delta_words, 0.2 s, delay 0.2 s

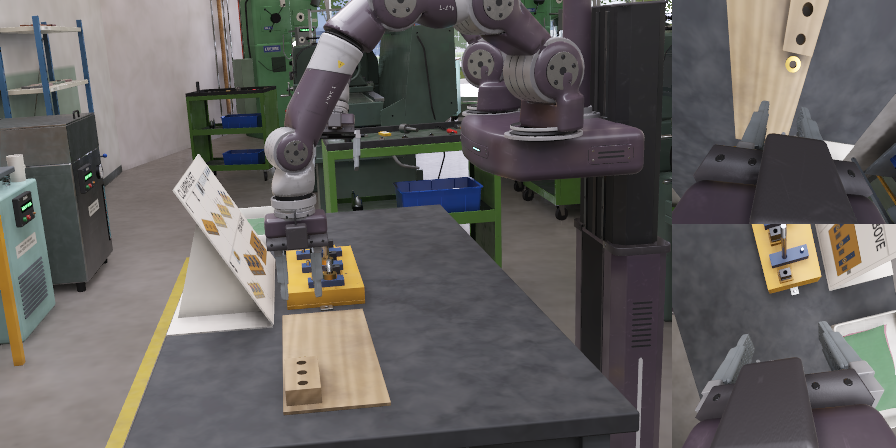R -22 303 1823, -6 87 -48, -100 -6 0, 94. L -80 389 1161, 1 100 1, -100 1 -8, 42. Base. Camera 506, -1 24 97, 100 6 0

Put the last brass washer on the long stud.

R right 0 L left 3 down 39 near 46 tipaway 0 B500500500
